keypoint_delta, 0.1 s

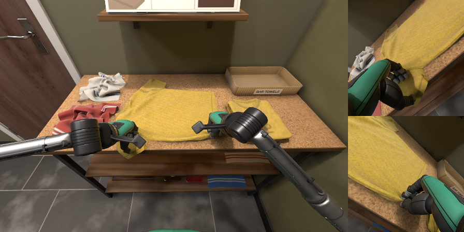R 141 435 306, 1 100 4, -5 -4 100, 0, tips 15 42 125, 23 53 126, 6 52 126, -12 47 121, -27 49 109. L -151 439 271, 0 100 1, -13 2 -99, 42, tips 15 -18 124, 21 -75 125, 4 -76 125, -12 -76 122, -27 -78 110. Base. Head 0 38. Camera 1256, 0 74 68, 100 0 0

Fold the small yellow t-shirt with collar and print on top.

R500500500t504536481i496479490m499489494r500500500l500500500 L500501500500501505499501496t500499500i500502500m500502500r500501500l500500500 B500500500
